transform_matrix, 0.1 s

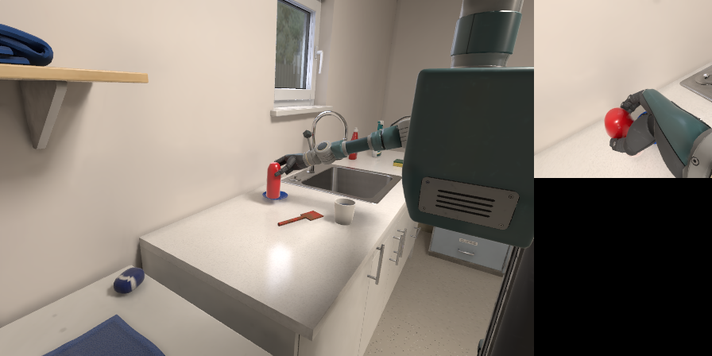R 673 -409 1053, 50 68 -54, 80 -60 0, 48, tips 15 12 125, 24 73 125, 6 77 125, -10 43 56, -22 42 51. Camera 40 544 1375, 55 -78 -29, -81 -58 3
matrix: 0.323 0.803 0.501 0.673 0.429 -0.596 0.679 -0.409 0.844 -0.004 -0.537 1.053; gripper: 0.048; thumb: 0.015 0.012 0.125; index: 0.024 0.073 0.125; middle: 0.006 0.077 0.125; ring: -0.010 0.043 0.056; little: -0.022 0.042 0.051

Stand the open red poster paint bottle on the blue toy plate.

matrix: 0.359 0.748 0.558 0.691 0.398 -0.664 0.633 -0.445 0.844 -0.005 -0.536 1.050; gripper: 0.033; thumb: 0.017 0.028 0.123; index: 0.023 0.065 0.124; middle: 0.006 0.071 0.124; ring: -0.011 0.042 0.056; little: -0.021 0.041 0.052
